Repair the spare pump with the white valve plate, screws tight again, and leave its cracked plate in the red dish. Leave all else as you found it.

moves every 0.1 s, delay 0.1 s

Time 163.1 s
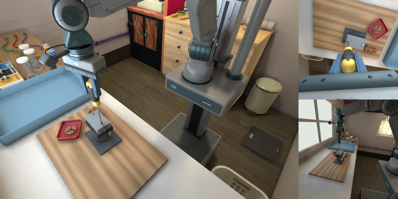C542 R455585351500600500422500562029e533514391

R500503500501522500500
hold
R500503500500502500500
hold
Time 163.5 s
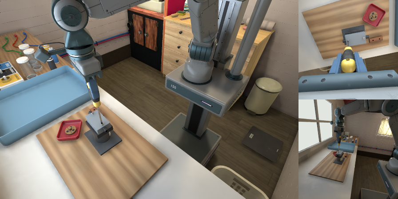C542 R455585351500600500441500581029e534514389

hold
R500501500
R500499500
R500496500
R500493500500498500500
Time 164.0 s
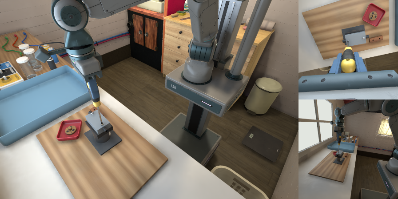C542 R455585351500600500441500581029e534514389

R500494500500486500500
R500497500500472500500
R500499500500457500500
R500500500500447500500
